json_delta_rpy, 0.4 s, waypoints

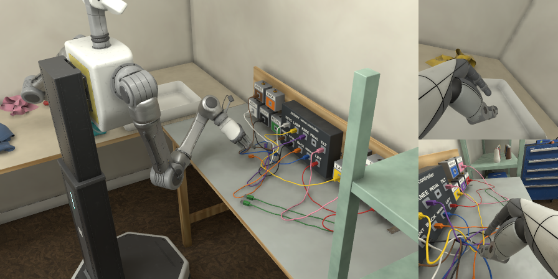R 514 -280 921, 61 -18 -77, -29 -96 -1, 12, tips 15 30 134, 16 71 136, 7 46 80, -11 43 71. L 381 422 981, 83 -22 -51, -26 -97 0, 13, tips 15 -30 134, 16 -71 135, 7 -47 80, -11 -43 71. Base. Camera -466 -1555 1916, 45 73 -52, 84 -54 -4

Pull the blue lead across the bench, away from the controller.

{"right": {"position": {"x": 46.1, "y": -16.8, "z": -46.8}, "rotation": {"roll": -0.3, "pitch": -0.2, "yaw": -1.9}, "thumb": {"thumb_x": 0.3, "thumb_y": 0.1, "thumb_z": 0.0}, "index": {"index_x": -0.1, "index_y": -0.3, "index_z": 0.0}, "middle": {"middle_x": -0.1, "middle_y": 0.1, "middle_z": 0.2}, "ring": {"ring_x": 0.0, "ring_y": -0.1, "ring_z": 0.0}}, "left": {"position": {"x": 0.3, "y": 0.0, "z": -0.1}, "grip": 0.13, "thumb": {"thumb_x": 0.3, "thumb_y": 0.1, "thumb_z": 0.0}, "index": {"index_x": 0.3, "index_y": 0.6, "index_z": -0.2}, "middle": {"middle_x": -0.9, "middle_y": -0.3, "middle_z": 0.0}, "ring": {"ring_x": 0.0, "ring_y": 0.3, "ring_z": -0.7}}, "base": {"forward": 0.1, "left": 0.0, "turn_left": 0.0}}
